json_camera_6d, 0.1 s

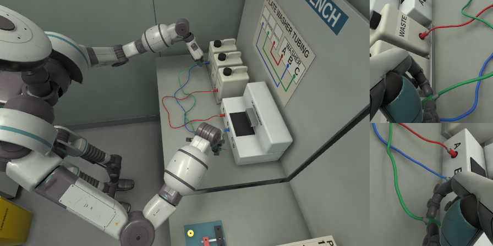R 175 138 1090, 27 75 60, 33 -66 68, 0, tips 25 44 133, 34 70 136, 9 56 79. L 85 -401 1413, 20 27 94, -61 -72 34, 0, tips 24 -43 134, 27 -71 136, 9 -56 79. Base. Camera 1894, -1 -56 -83
{"right": {"position": [0.175, 0.138, 1.090], "rotation": [-0.904, -0.013, 0.428, 0.331, -0.656, 0.679], "gripper": 0.000, "thumb": [0.025, 0.044, 0.133], "index": [0.034, 0.070, 0.136], "middle": [0.009, 0.056, 0.079]}, "left": {"position": [0.085, -0.401, 1.413], "rotation": [-0.768, 0.640, -0.022, -0.608, -0.718, 0.338], "gripper": 0.000, "thumb": [0.024, -0.043, 0.134], "index": [0.027, -0.071, 0.136], "middle": [0.009, -0.056, 0.079]}, "base": [0.000, 0.000, 0.000]}

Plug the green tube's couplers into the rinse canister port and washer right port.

{"right": {"position": [0.179, 0.135, 1.097], "rotation": [-0.940, 0.103, 0.325, 0.193, -0.625, 0.757], "gripper": 0.000, "thumb": [0.026, 0.058, 0.126], "index": [0.030, 0.056, 0.126], "middle": [0.009, 0.056, 0.079]}, "left": {"position": [0.096, -0.368, 1.391], "rotation": [-0.881, 0.469, 0.062, -0.421, -0.838, 0.347], "gripper": 0.000, "thumb": [0.026, -0.058, 0.126], "index": [0.030, -0.055, 0.125], "middle": [0.009, -0.056, 0.079]}, "base": [0.000, 0.000, 0.000]}
